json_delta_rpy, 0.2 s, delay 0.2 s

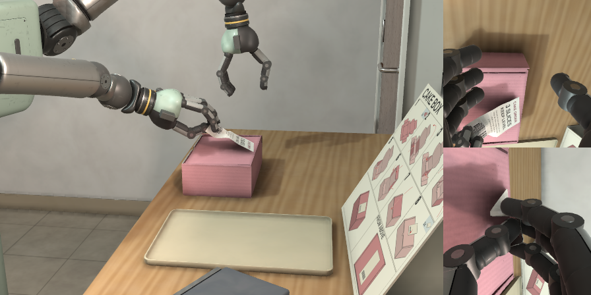R 588 207 134, 65 66 -38, 36 18 92, 0, tips 0 -5 144, 23 -5 143, 0 7 147, -23 -5 143. L 586 379 188, 13 6 -99, 92 37 15, 65, tips 0 42 145, 23 -41 147, 0 -40 147, -23 -41 146. Base. Camera 1311 -957 508, -49 82 -30, 86 51 -2

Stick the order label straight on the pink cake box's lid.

{"right": {"position": {"x": -1.9, "y": -0.2, "z": -3.3}, "rotation": {"roll": -0.1, "pitch": 1.0, "yaw": 0.0}}}
